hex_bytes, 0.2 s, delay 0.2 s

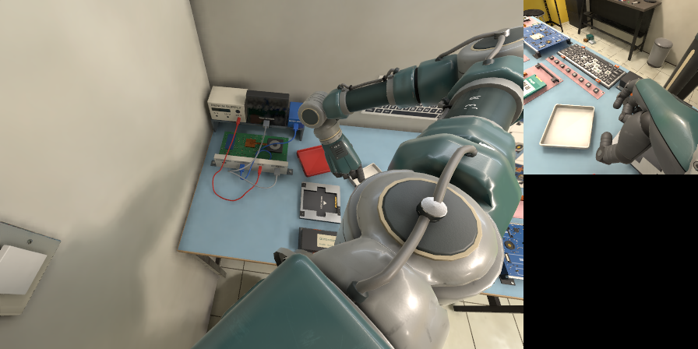R 269 584 351, 50 86 13, 25 0 -97, 26, tips 16 19 107, 16 75 108, 6 44 75, -10 40 67, -21 39 60. Base. Head -40 60. Camera 713, 0 87 49, 100 0 0

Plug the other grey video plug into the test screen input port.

83780C82D7D1801841BB1800800800800800800800800800800800800800800800800800800800800
